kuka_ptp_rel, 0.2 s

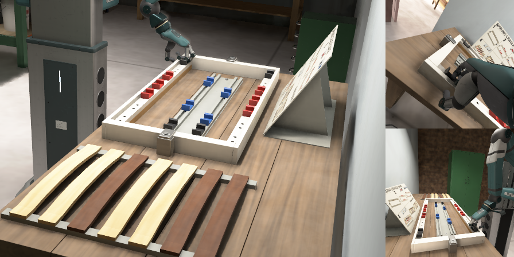R joints 88 50 141 -50 0, 87 -371 30, 1 -4 -100, 3 -100 4, 20, tips 17 22 106, 17 70 104, 6 44 74. Torso joints 716. Base. Camera -1844 -950 649, 89 23 -40, 28 -96 7

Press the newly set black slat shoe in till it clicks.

PTP_REL {A1 -0.02, A2 -0.41, A3 0.16, A4 0.26, A5 0.00}
GRIP(22.7)
SET_index({index_x -0.1, index_y 1.4, index_z 1.0})
SET_middle({middle_x -0.2, middle_y -1.0, middle_z 0.0})
